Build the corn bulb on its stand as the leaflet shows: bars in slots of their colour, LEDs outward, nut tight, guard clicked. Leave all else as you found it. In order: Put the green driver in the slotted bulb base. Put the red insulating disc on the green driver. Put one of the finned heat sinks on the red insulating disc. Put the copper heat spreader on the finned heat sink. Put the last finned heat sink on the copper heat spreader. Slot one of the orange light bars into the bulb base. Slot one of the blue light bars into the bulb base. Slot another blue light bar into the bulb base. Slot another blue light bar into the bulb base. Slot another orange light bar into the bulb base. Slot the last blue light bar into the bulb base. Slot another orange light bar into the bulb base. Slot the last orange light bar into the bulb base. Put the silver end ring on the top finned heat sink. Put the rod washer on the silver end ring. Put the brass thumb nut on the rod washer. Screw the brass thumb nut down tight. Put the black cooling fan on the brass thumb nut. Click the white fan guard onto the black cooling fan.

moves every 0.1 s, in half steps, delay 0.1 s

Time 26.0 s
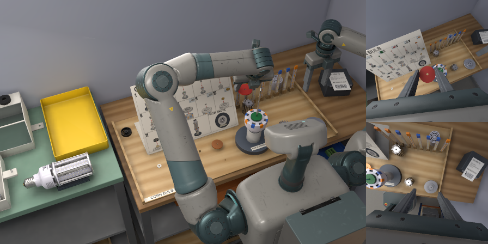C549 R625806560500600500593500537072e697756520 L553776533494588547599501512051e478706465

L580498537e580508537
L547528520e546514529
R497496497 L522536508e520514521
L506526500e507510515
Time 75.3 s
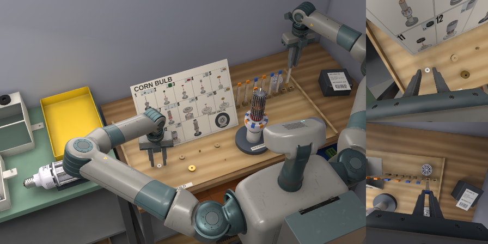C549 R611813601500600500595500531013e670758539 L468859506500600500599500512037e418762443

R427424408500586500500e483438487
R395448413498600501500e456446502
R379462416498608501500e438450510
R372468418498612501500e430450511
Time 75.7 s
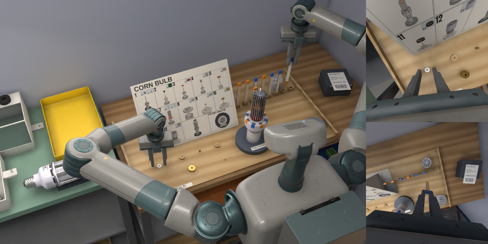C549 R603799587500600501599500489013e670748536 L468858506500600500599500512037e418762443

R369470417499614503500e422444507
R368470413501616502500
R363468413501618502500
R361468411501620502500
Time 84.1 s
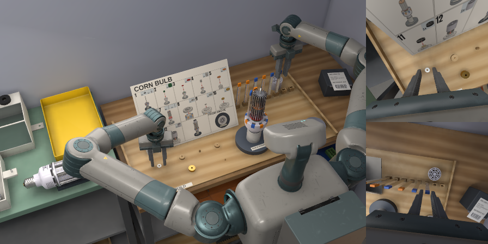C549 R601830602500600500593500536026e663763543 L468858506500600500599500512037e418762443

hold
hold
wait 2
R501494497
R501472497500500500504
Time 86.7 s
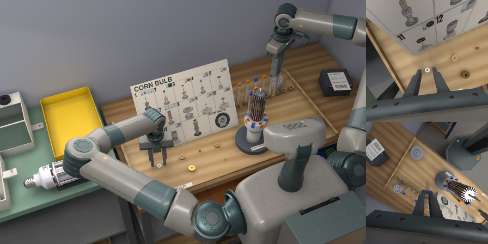C549 R584792565500600500428500431013e662729530 L468858506500600500599500512037e418762444

R457480447500642500500e463438470
R460482448500636500500
R460482450500626500500e465454476
R464488449500602500500e472476491
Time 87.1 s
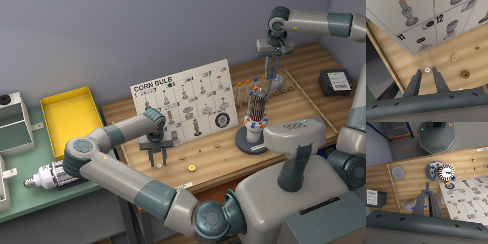C549 R577790557500600500400500502013e657718525 L468859506500600500599500512037e418762444

R464494449501566502500e477494501
R470502453500534500500
R481510468
R492512482498504501500
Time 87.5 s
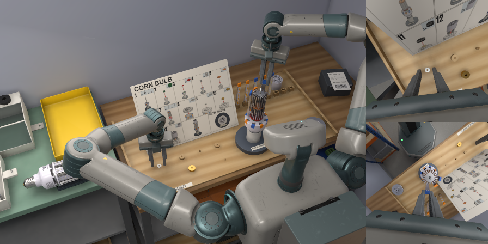C549 R572789549500600500408500538013e653715523 L468859506500600500599500512037e418762444

hold
R501504497
hold
hold
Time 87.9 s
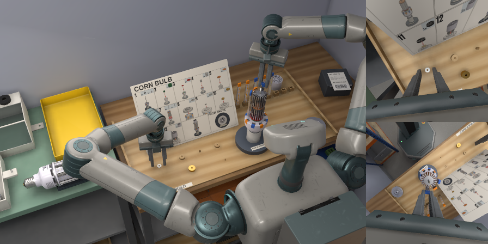C549 R571790548500600500408500539013e652715523 L468859506500600500599500512037e418762443

hold
R502500499
R503502501
R503504501
R502506499
R502510499
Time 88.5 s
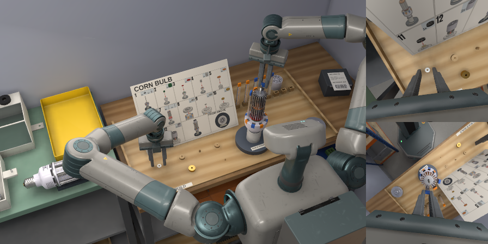C549 R571791548500600500408500539013e652716524 L468859506500600500599500512037e418762443

R501512497
R501512497
R501512497
R501512497
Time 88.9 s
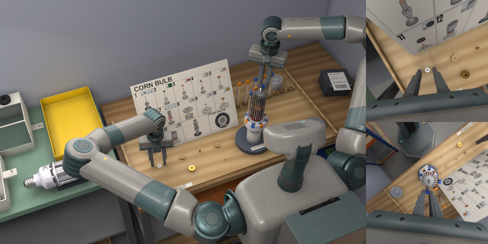C549 R571793548500600500408500539013e652716524 L468859506500600500599500512037e418762443

R501514497
R501514497
R502512499
R502510499
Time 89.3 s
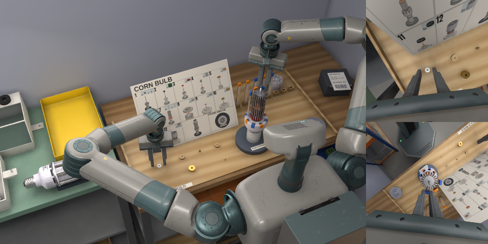C549 R571796548500600500408500539013e652717525 L468859506500600500599500512037e418762443

hold
hold
R499500498
hold
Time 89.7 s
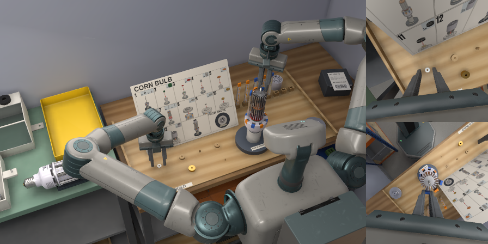C549 R571797548500600499408500539013e653718525 L468859506500600500599500512037e418762443

hold
R501500497501500502510
R502500499501500502507
hold
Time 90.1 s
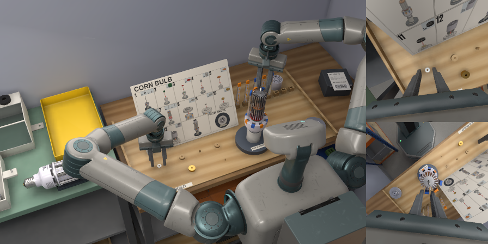C549 R571797548500600500408500539023e652718525 L468859506500600500599500512037e418762443

hold
R503486501
R506458511
R511434522500492500500
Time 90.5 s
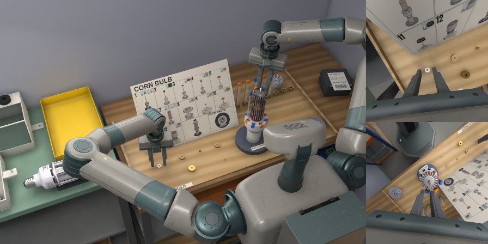C549 R571796548500600500408500539020e653718525 L468859506500600500599500512037e418762443

R513420527500476500500
R516428530500450500500
R517446532502418499500e501516515
R521472537502392499500e504530524
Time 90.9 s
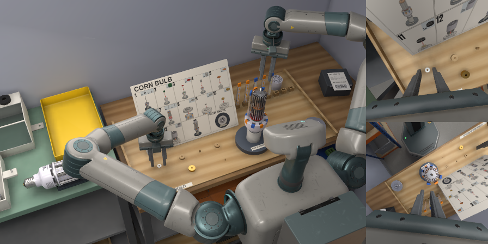C549 R573785553499600500403500524020e654717524 L468858506500600500599500512037e418762443

R525498542502376499500e509544533
R528522546500368500500e513558538
R531542549500366500500
R532554552502364499500
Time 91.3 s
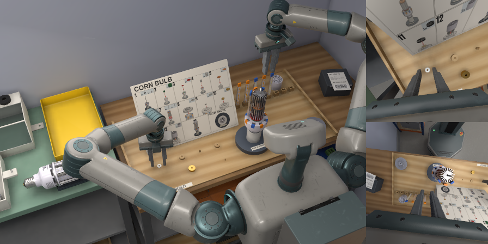C549 R577784560500600500410500457020e656723528 L468859506500600500599500512037e418762444

R532560559502364499500
R532560563502364499503e512570536
R532556565502368499500e506564532
R529548568500370500500e503556527
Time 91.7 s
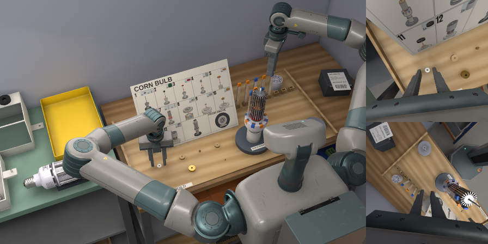C549 R582794570500600500464500407023e659735535 L468858506500600500599500512037e418762443

R530540570500370500500e498554526
R527534573502370499504e491546524
R527528573502370499500
R524524572502370499500
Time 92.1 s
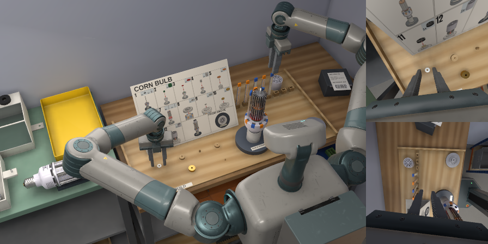C549 R586801582500600500535500407027e660744539 L468858506500600500599500512037e418762443

R523524568502370499500
R520526565502370499500
R518536555502368499500e481536519
R515548546502368499500e485538518
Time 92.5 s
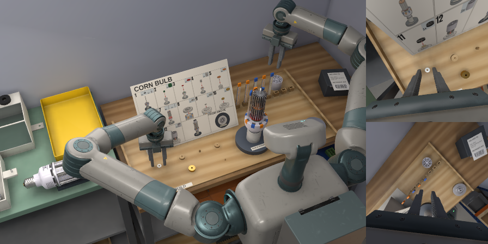C549 R590805593500600500589500454027e658750542 L468859506500600500599500512037e418762443

R512568530502374499500e494542515
R509582516502386499500
R508590504502416499500
R504588499502446499500
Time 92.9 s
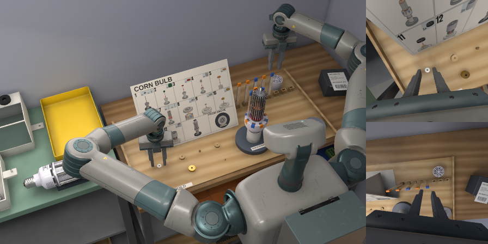C549 R591817599500600500598500521027e657757544 L468859506500600500599500512037e418762443

R503572497
R501556497500490500500
R499534498
hold
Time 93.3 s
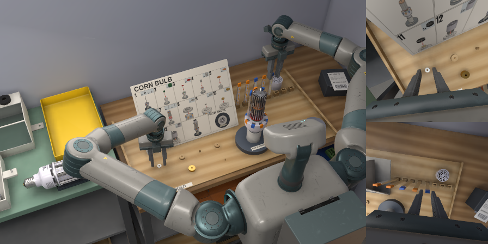C549 R592829599500600500593500537027e659764545 L468858506500600500599500512037e418762443

hold
hold
hold
R501498497500500500481
hold
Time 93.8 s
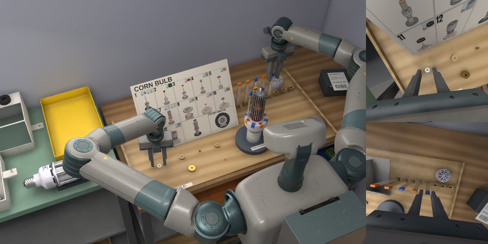C549 R592830599500600500593500537027e659765545 L468858506500600500599500512037e418762443

hold
hold
R501482497
R501456497500500500504
R503426491500498500500
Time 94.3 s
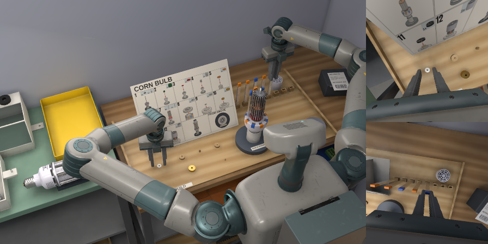C549 R592830599500600500593500537013e659765545 L468859506500600500599500512037e418762443

R507404477502496499500
R514390453500492500500e517448482
R522380427500488500500e533444472
R520384401500478500500e542446467
